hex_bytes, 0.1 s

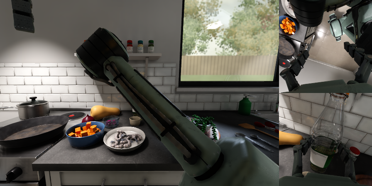R -11 153 754, -22 17 96, 97 0 22, 79. L -162 -82 151, 0 100 0, 60 0 -80, 116. Camera 292, 0 13 99, 100 0 0

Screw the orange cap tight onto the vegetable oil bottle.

8387F87ED800800800663800800800800800800000
